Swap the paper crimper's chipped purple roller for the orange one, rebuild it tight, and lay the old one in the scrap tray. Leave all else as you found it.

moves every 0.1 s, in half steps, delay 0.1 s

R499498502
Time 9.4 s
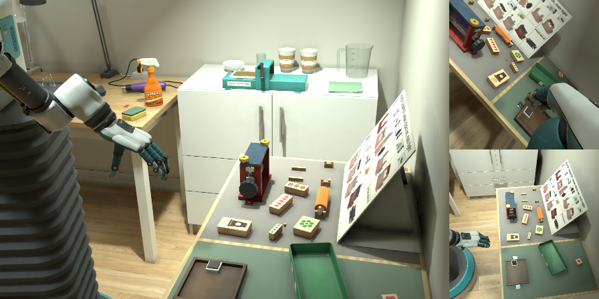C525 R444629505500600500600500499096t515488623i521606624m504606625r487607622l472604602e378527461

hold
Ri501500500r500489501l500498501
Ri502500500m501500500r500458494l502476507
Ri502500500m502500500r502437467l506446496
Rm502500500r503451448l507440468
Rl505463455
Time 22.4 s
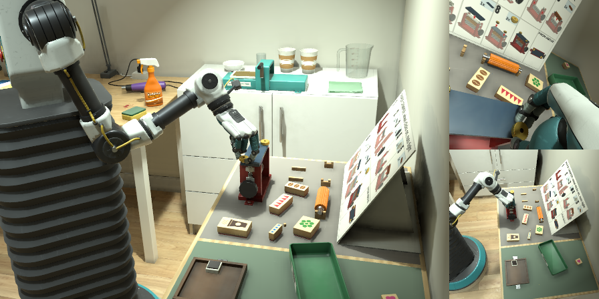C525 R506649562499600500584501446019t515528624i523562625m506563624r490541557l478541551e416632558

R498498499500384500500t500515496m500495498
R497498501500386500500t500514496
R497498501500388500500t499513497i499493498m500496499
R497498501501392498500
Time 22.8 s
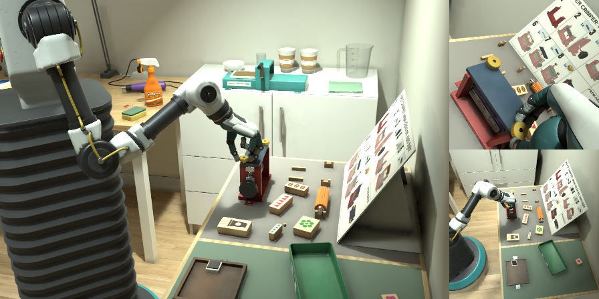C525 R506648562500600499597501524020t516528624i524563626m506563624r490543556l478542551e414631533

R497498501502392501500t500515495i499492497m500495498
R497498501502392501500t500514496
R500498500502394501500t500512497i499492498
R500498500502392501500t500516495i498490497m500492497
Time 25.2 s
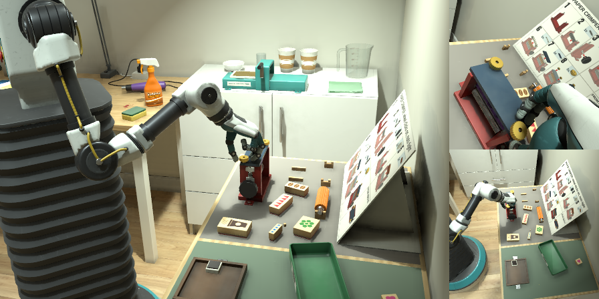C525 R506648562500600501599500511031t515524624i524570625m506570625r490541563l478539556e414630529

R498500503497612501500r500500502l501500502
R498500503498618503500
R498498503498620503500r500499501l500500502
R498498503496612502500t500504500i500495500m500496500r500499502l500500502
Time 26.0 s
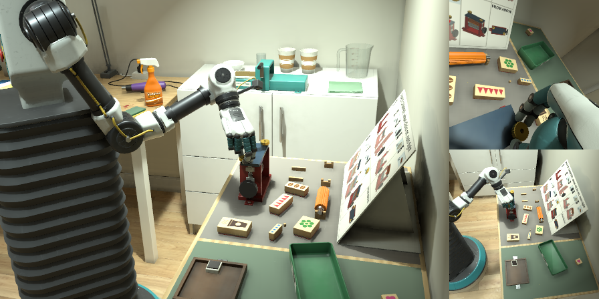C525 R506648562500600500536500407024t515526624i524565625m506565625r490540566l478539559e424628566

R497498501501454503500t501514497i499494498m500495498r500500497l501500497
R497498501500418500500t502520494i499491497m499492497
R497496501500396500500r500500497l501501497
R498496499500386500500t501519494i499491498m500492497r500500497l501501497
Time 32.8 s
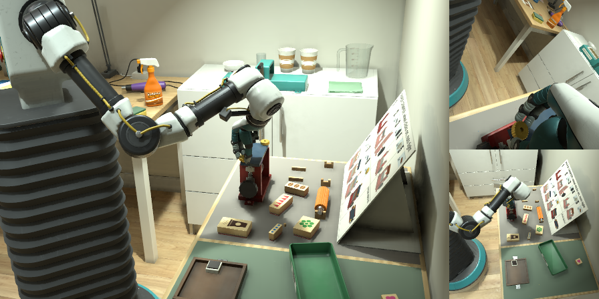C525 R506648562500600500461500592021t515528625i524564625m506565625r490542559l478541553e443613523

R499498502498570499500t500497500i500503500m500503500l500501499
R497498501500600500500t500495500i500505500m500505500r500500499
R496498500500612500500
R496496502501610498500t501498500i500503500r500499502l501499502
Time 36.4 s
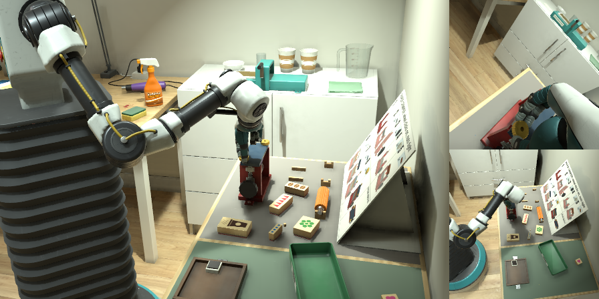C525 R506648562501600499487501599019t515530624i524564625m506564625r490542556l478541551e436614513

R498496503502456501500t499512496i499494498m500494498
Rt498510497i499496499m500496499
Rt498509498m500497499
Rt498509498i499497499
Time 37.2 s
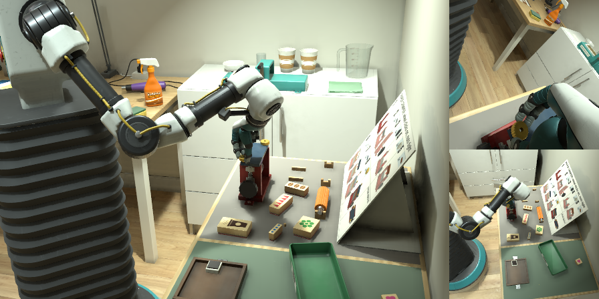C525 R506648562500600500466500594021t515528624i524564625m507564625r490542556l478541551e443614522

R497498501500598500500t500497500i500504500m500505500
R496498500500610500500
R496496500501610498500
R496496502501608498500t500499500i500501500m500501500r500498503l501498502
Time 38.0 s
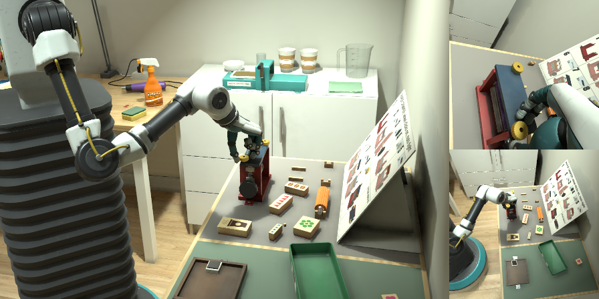C525 R506648562499600500588500548031t515524624i524569625m507570625r490540562l478540555e418624515

R499498502498610499500r500500502
R497500501497610501500
R497500501496614502500r500500502l500500502
R499498502496618502500r500500502
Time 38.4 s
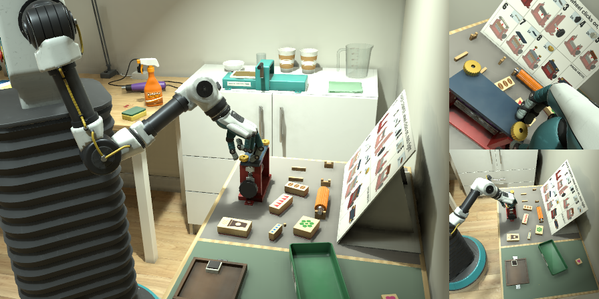C525 R506648562500600501596500473031t515524624i524570625m507570625r490540564l479539557e413633544

R499498502497618501500l500500502
R499498502497610501500t500505500i500496500m500495500
R496496502497582501500
R496494502497552501500i500496500m500495500
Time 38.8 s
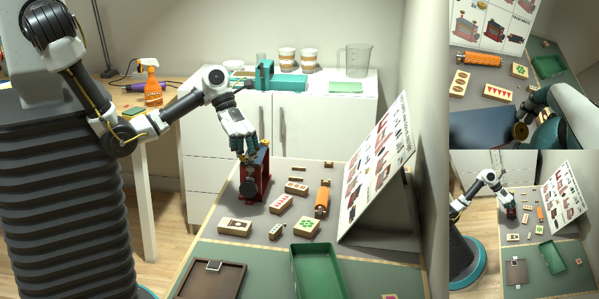C525 R506648562500600501550501413027t515526625i524568625m507568625r490540566l478539559e420630563

R497496501499524502500t501503499i499500500m500500499
R497496501499496502500t501510497i499498499m500497498r500500498l501500499
R497498501500454500500t502514496i499496499m499495498r500500497l501500497
R497498501500418500500t501511497i500497499m500496499
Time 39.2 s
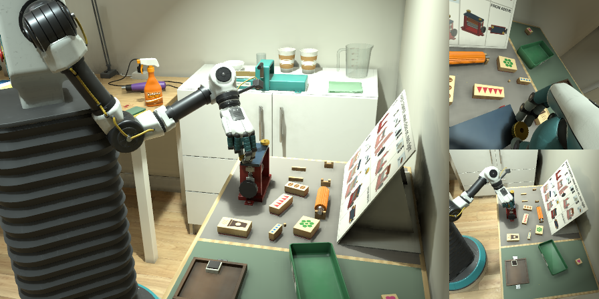C525 R506648562499600500540500408022t515529624i523565625m506565624r490540565l479539559e424628566

R498496499500394500500t501512497i500497500m500495499r500500497l501500497
R498496499500384500500t500514496i500496499m500494498r500500497
R498496499501380498500t500516495i499495499m500493498l500500498
R500496500501380498500t500518494i499494498m500493497r500501497l500500498
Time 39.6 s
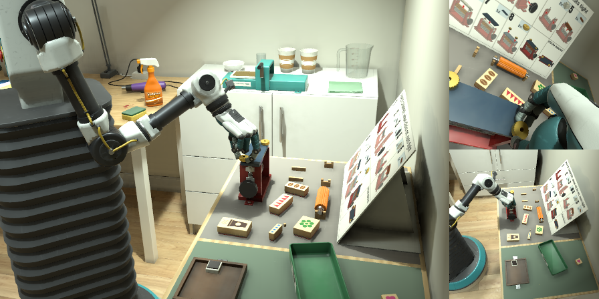C525 R506648562499600500591501459020t516530624i524564625m506564624r490540561l479539555e415633555

R500496500499384497500t500519494l500500498
R500496500501388498500r500501497l500501498
R501496503500390500500t499518494
R501496503500390500500r500501498l500501499
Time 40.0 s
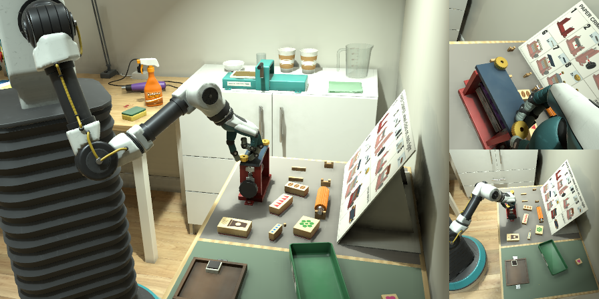C525 R506648562500600499593500536019t517530624i524564624m506564624r490541558l479540552e415630527

R501496503502392501500
R501496503502392501500
R501496503502390501500t499517494r500501499l500501499
R501496503503390499500
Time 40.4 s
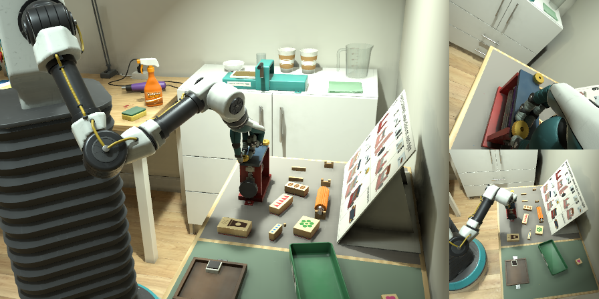C525 R506648562500600498543501590019t516531624i524564624m506564624r490542557l478541552e426617508

R501496503503388499500
R501496503502392501500
R500496504502416501500
R498496503502456501500
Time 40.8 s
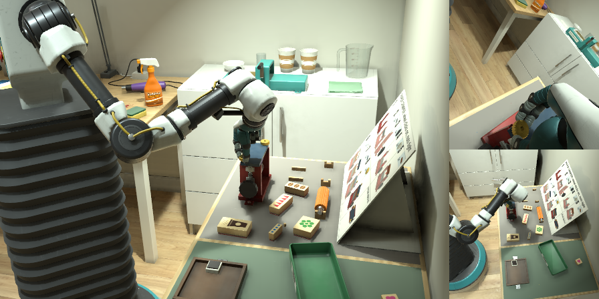C525 R506648561501600500470501595019t516531623i524564624m506565624r490542556l478542551e440614518

hold
hold
R498496503500514500500t499513496i499495498m500494498
R498496503500536500500t499504499i500498500m500498500
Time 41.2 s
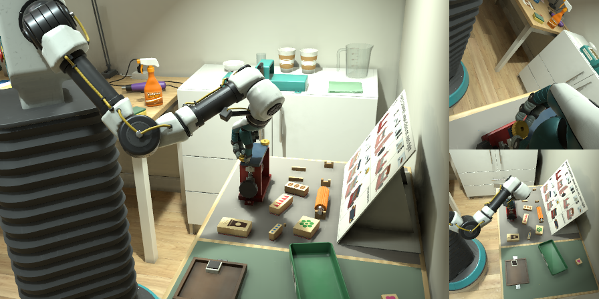C525 R506648562500600500460500592019t516531623i524564624m506565624r490542556l478542551e443613523

R498496503498570499500t500499500i500501500m500501500
R498496503498598499500t501497500i500504500m500503500
R499496502500610500500m500504500
R496496502503610499500m500502500
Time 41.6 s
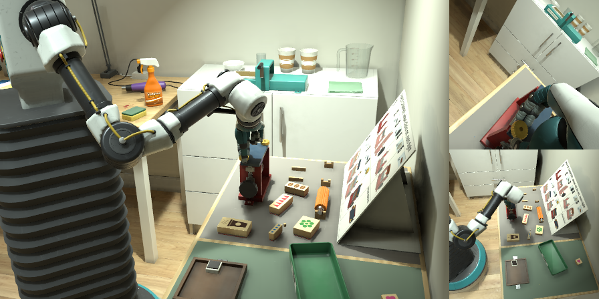C525 R506648562500600499513501599025t515527624i524567624m506567624r490542556l478542551e435614512

R496496502501608498500i500499500
R498498503501606498500t500498500i500500501r500499502l500499502
R501498503498608499500
R499500502498608499500m500501500
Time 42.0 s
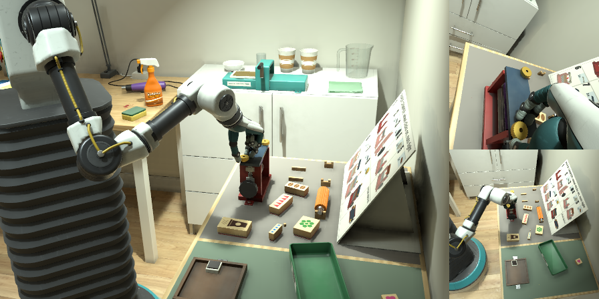C525 R506648562500600501578500563027t516526624i524568625m506568624r490542557l478541552e421620510

R499498502497608501500i500501500r500500502l500500502
R499498502497608501500t499499501m500501501l500500503
R499500502497610501500t499498501i500501500m500501501r500499506l500500503
R497500501497614501500i500501500l501498504
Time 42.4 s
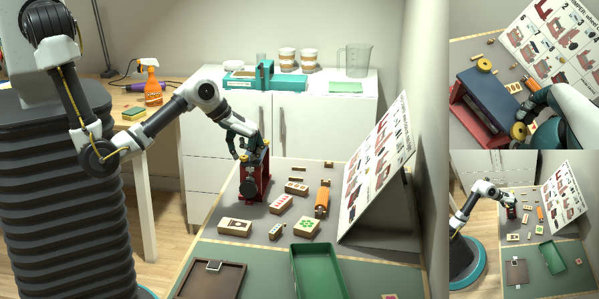C525 R506648562500600501600500492030t515524624i524569625m506569625r490541560l478541555e413632537

R497498501496616502500r500499504
R498498503496618502500i500501500r500500502l501499503
R498498503496610502500t500506500i500496500m500495500r500500502
R498498503497582501500
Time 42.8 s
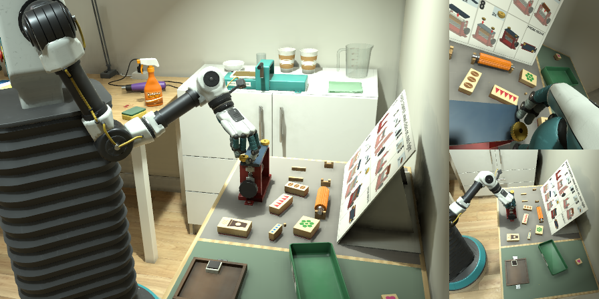C525 R506648562500600501563500422031t515523625i524570625m506569625r490540565l479539559e417631560

R497496501499550502500i500495500
R497496501499524502500t501504499i499500500m500500499
R497496501499496502500t501510497i499498499m500497498r500500498l500500498
R496498502500454500500m500498499r500500497l501500497
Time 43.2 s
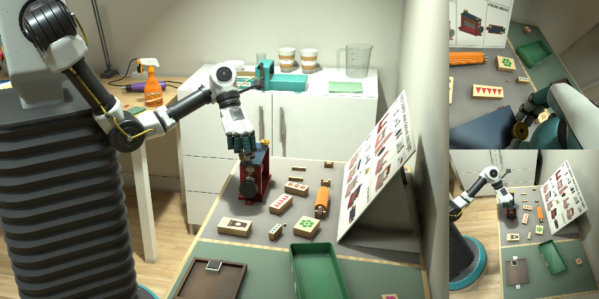C525 R506648562500600500535500406023t515527625i523565625m506565625r490540566l479539559e425628566

R497498501500416500500
R497496498500394500500t501511497i500497499m500496499r500500497l501501497
R498496499500384500500t500513496i500496499m500495498r500500497
R498496499500382500500t500515496i500495499m499494498l500500498
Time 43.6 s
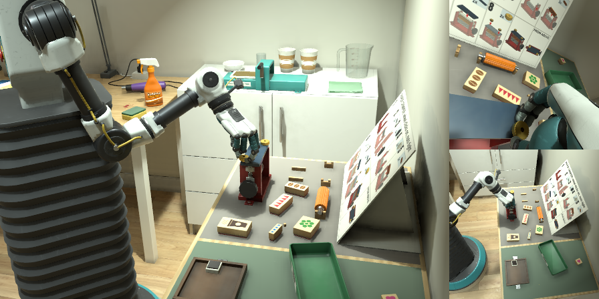C525 R506648562499600500581501441020t516529624i523564624m507565624r491540562l479540556e417631560

R500496500499380497500t499517494i499494498m499493497r500500497l500500498
R500496500499384497500t499519494i499494498l500500498
R500496500501388498500r500501497l500501498
R500496500500390500500l500501498
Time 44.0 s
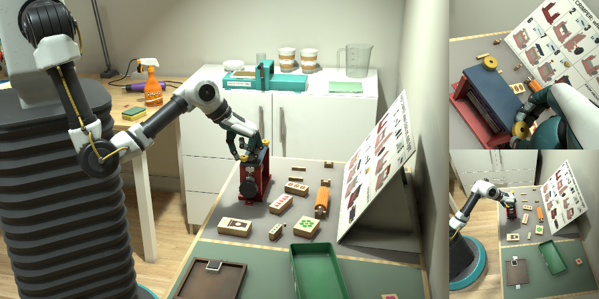C525 R506648562500600499598500517019t517530624i523564624m506564624r491540559l479540553e413632535

R500496500500390500500r499501498
R502496501502392501500t498518494r499501499l500501499
R502496501502392501500t498517494
R502496501503390499500
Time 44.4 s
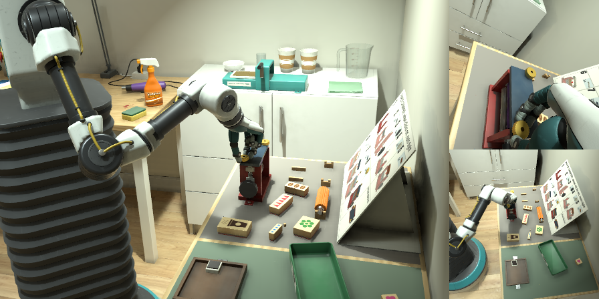C525 R506648562500600498559502581019t517531624i523564624m506564624r490541557l478541551e422620510

R501496503503388499500i499493498r500502499
R501496503502388501500
R501496503502394501500
R500494504502416501500
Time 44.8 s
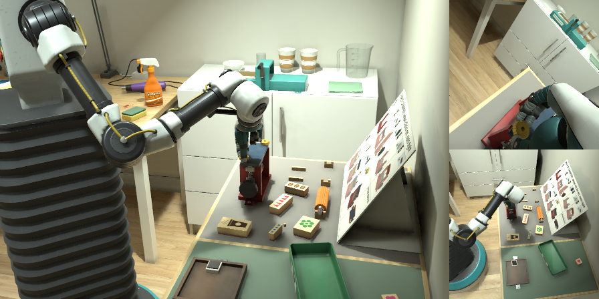C525 R506648561500600499488501599019t516531624i523564624m506565624r490543556l478542551e436614513

R500494504502454501500t498516494m500492497
hold
hold
hold
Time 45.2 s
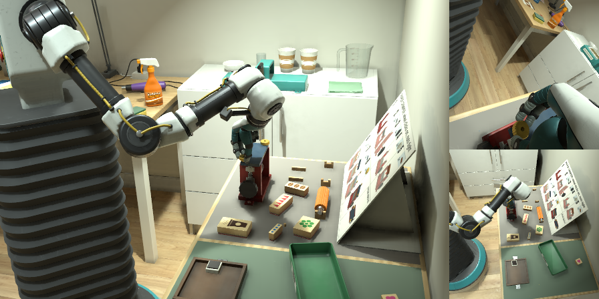C525 R506648561500600500460500592019t516531623i523564624m506565624r490543556l478542551e444613523

R500494504501514498500t499508498i500497499m500496499
R500494504501536498500t501500500i500501500m500499500
R500494504499570497500t500498500i500502500m500502500
R499496502498598499500t500498500i500503500m500503500
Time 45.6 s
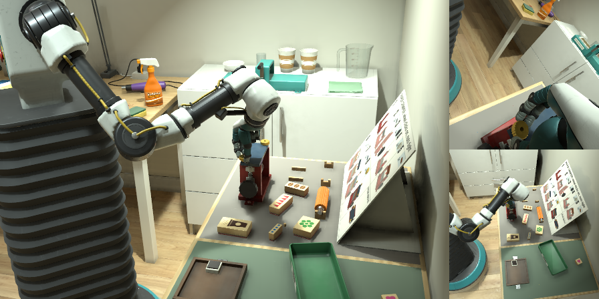C525 R506648562500600500476500597022t516528624i524565624m506565624r490543556l478542551e441614520

R496496502500610500500
R495496501503610499500m500501500
R496496502501606498500i500499500
R498498503501608498500t500498500i500499500r500499501l500499501
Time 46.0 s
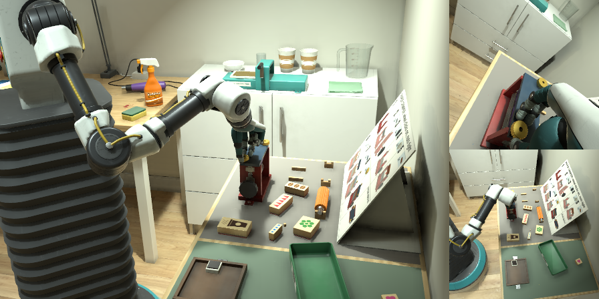C525 R506648561500600500549501587026t515527624i524567624m506568624r490543556l478542551e428615507

R500498504499608497500i500501500m500501500r500499502l501498502
R498500503498608499500i500502501r500497503l501498503
R499498502497608501500t500498501i500502501m500502501r500499506l500499505
R499498502497608501500i500502501r500499505
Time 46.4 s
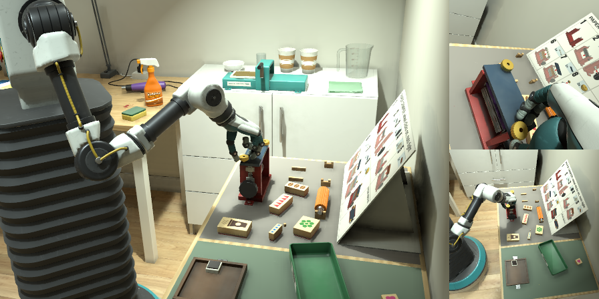C525 R506648562500600501595500530029t515525624i524568625m506569624r490541559l479539554e416627521

R499498502497610501500t500499500r500499503l500500502
R498500503497614501500r500500502l501500502
R498498503497618501500r500500502
R498498503497618501500r500500502l500500502
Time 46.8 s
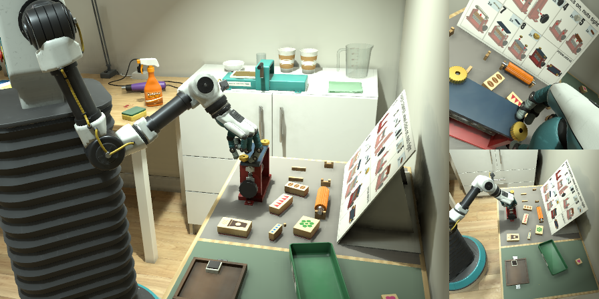C525 R506648562500600501589501454031t515524624i524570626m506570625r490540564l479539557e414633551

R499498502497610501500t500504500i500494500m500495500r500500502l500500502
R497498501497584501500
R497496501499550502500t500504500
R496496502499524502500t500501500m500500499
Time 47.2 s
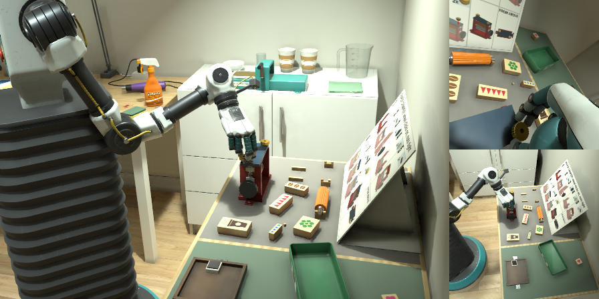C525 R506648562500600500541500409024t515526624i524565626m506565625r490540566l479539560e423629565

R497496501499496502500t501506499i499497499m500498499r500500499l500500499
R497498501499454502500t501511497i499495498m500496498r500500497l501500497
R497496501500416500500t501508498i500497499m500497499
R496496500500394500500t500508498i500497499m500497499r500500497l501501497
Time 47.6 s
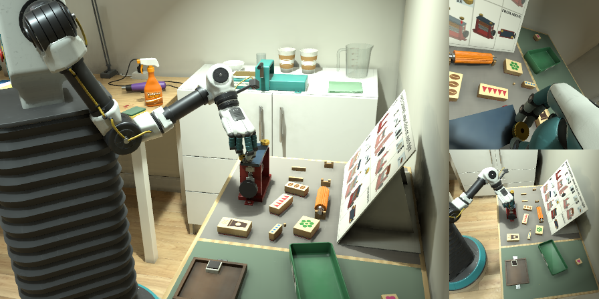C525 R506648562499600500553501415021t516528624i523563625m506564624r490540564l479539558e423629565

R496496500500384500500t500510497i499495499m500496499r500500497
R498496499501382498500t499512496i499494498r500500497l500500498
R498496499501380498500t499514496i499493498m500495498r500500497l500500498
R498496499501384498500t499517495i499492498m500494498r500500497l500500498
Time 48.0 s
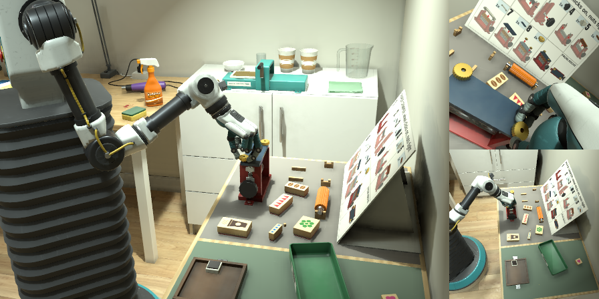C525 R506648562499600500598501479020t517528624i523563625m506563624r490540561l479540555e414633550

R497496501501388498500t499518494i499492497m500493497l500501498
R499496502500390500500r500501498l500501498
R500496500500392500500l500501498
R500496500502392501500r499501499
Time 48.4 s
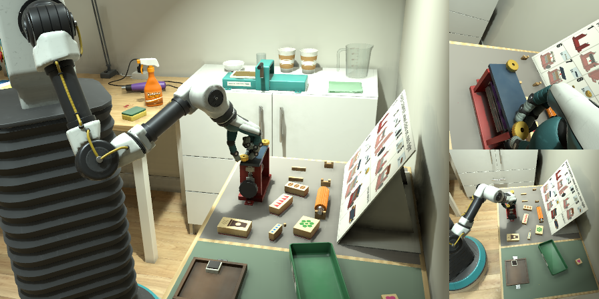C525 R506648562500600499584501554019t517529623i524563625m506563624r490541558l479541552e417627520

R500496500502392501500t498517495r499501499l500501499
R500496500503392499500
R500496500503388499500
R502496501502388501500r500502499
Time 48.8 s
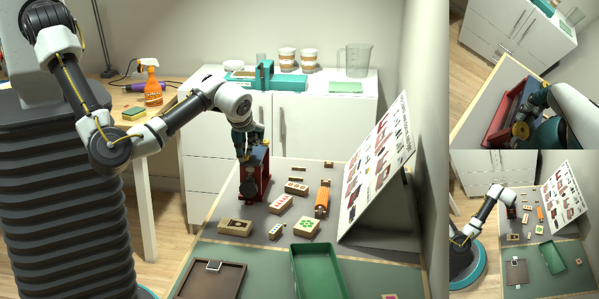C525 R506648562500600499525501597019t516530623i524563624m506564624r490542557l478542551e429615508

R502496501500392500500
R501494503502418501500
R501494503502458501500
hold
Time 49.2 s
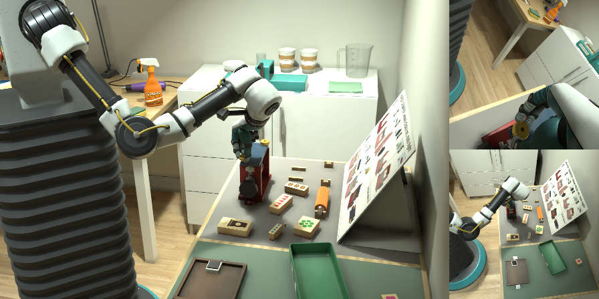C525 R506648562500600500462500592019t515530624i524563624m506564624r490543556l478542551e442614521

hold
R499496502500514500500t500512497i499494499m499494498
R501496503498536499500t500504499i500498499m500498499
R501496503498570499500t500499500i500501500m500501500
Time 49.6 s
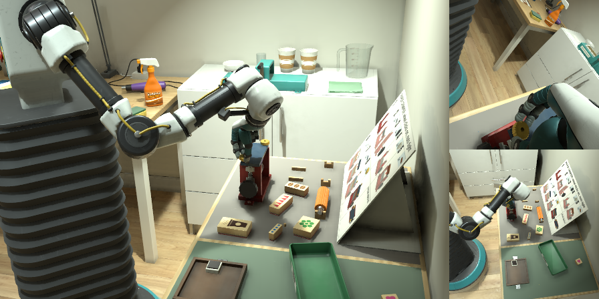C525 R506648562500600500466500594020t515529624i524563625m506564624r490543556l478542551e443613522

R499496502500598500500t500497500i500503500m500503500
R497496501500610500500t500497500i500504500m500504500
R496496502501610498500m500502500
R498496503501608498500
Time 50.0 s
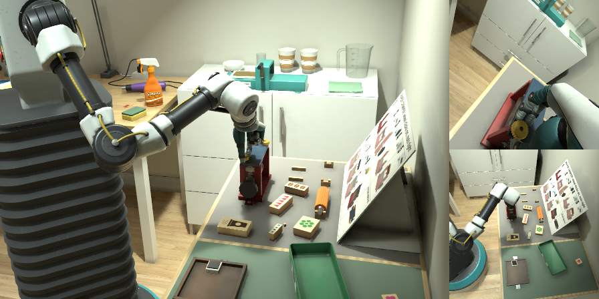C525 R506648562500600499531501595027t515526624i524567625m506568624r490543556l478542551e431614509

R498498503501608498500t500498500i500501500m500501500r500498503l500498504
R500498504500608500500i499502501m500502501r500496505l500499503
R498498503498608499500r500499505l501498505
R499498502498608499500r500500503l500500503
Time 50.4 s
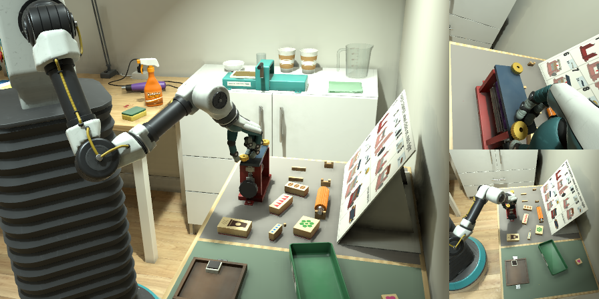C525 R506647562499600501588500547030t515524624i524569625m506569625r490540560l478541554e419624515

R499498502497608501500r500500502l500500503
R499500502497610501500r500500502l500500502
R498500503496612502500t500499501r500500502
R498500503496618502500r500500502l501500501
